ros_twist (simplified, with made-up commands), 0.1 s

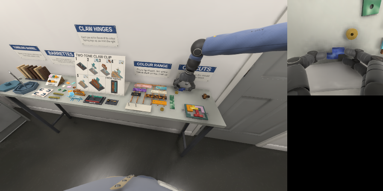R 811 -220 12, 17 -1 -99, 23 97 3, 46, tips 0 -35 162, 15 34 162, -15 32 163. Base. Camera 137 8 541, 71 11 -69, 15 -99 0

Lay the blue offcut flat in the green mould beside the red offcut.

twist: {linear: {x: -0.050, y: -0.038, z: 0.003}, angular: {x: 0.00, y: 0.00, z: 0.00}}
gripper: {position: 0.043}
thumb: {thumb_x: 0.000, thumb_y: 0.024, thumb_z: -0.046}
index: {index_x: 0.000, index_y: -0.032, index_z: -0.043}
middle: {middle_x: 0.000, middle_y: -0.029, middle_z: -0.037}
cmd_vel: {linear: {x: 0.000, y: 0.000}, angular: {z: 0.00}}
